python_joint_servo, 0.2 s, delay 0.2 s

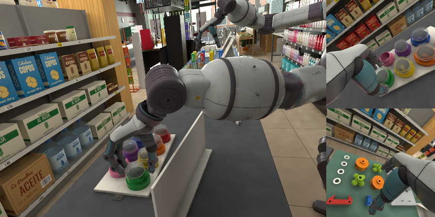R joints 104 22 -67 102 47 -98 67, 764 59 271, 0 0 -100, 100 0 0, 119, tips 21 -14 152, 30 130 154, 6 130 155. L joints 40 63 23 50 61 -67 -28, 554 997 63, 0 0 -100, -94 -34 0, 63, tips 22 -16 153, 30 -100 154, 5 -99 155. Torso joints 466. Base. Camera 179 1320 402, 58 -73 -35, -80 -58 -12
right.servo_j([1.809, 0.382, -1.174, 1.772, 0.822, -1.713, 1.175])
right.gripper.move(0.119)
right.move_thumb(0.021, -0.014, 0.152)
right.move_index(0.030, 0.130, 0.154)
right.move_middle(0.006, 0.130, 0.155)
left.servo_j([0.697, 1.106, 0.406, 0.881, 1.061, -1.170, -0.485])
left.gripper.move(0.063)
left.move_thumb(0.022, -0.016, 0.153)
left.move_index(0.030, -0.100, 0.154)
left.move_middle(0.005, -0.099, 0.155)
torso.move(0.466)
base.move(0.000, 0.000, 0.000)

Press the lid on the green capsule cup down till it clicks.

left.servo_j([0.671, 1.104, 0.425, 0.898, 1.063, -1.170, -0.479])
left.move_thumb(0.022, -0.017, 0.153)
